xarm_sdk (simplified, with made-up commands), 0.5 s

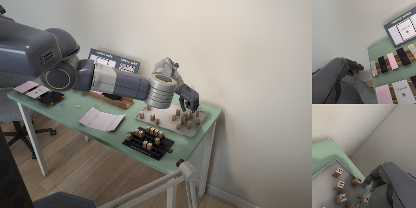R 490 -529 78, -1 0 -100, 4 -100 0, 15, tips 15 26 124, 15 68 126, 6 44 74, -10 40 66, -21 39 59. L 455 329 322, 0 0 -100, -100 0 0, 96, tips 15 12 123, 21 -106 124, 4 -106 125, -13 -107 122, -28 -104 102. Base. Camera -504 -684 801, 78 25 -57, 30 -95 0
right.set_servo_cartesian([490.1, -529.4, 77.8, -179.9, 0.6, 2.6])
right.set_gripper_position(130)
right.move_thumb(14.8, 26.1, 124.3)
right.move_index(15.1, 68.0, 125.7)
right.move_middle(6.2, 43.6, 73.7)
right.move_ring(-10.0, 40.3, 65.8)
right.move_little(-21.3, 39.5, 59.5)
left.set_servo_cartesian([454.9, 328.9, 321.7, 179.9, 0.0, -90.0])
left.set_gripper_position(850)
left.move_thumb(15.1, 12.0, 123.1)
left.move_index(21.1, -105.7, 124.2)
left.move_middle(4.0, -106.2, 125.3)
left.move_ring(-12.5, -106.9, 121.5)
left.move_little(-28.1, -104.4, 102.2)
base.move(0.0, 0.0, 0.0)

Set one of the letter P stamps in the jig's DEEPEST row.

right.set_servo_cartesian([558.1, -562.1, 63.4, -180.3, 0.4, 10.1])
right.set_gripper_position(133)
right.move_thumb(15.0, 26.0, 124.3)
right.move_index(15.0, 66.8, 125.6)
right.move_middle(6.0, 44.1, 73.2)
right.move_ring(-10.2, 40.0, 65.5)
right.move_little(-21.4, 39.4, 59.3)
left.set_servo_cartesian([455.0, 328.9, 321.4, 179.9, -0.1, -90.0])
